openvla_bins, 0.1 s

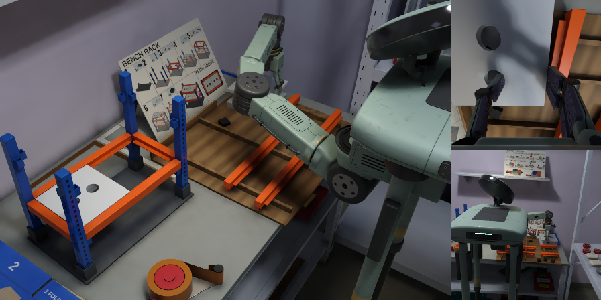R 150 -216 1765, -2 78 63, 87 32 -37, 67. Base. Camera 1043, 2 -78 -63

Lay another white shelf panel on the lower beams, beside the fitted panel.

125 127 124 128 128 128 123 128 128 128
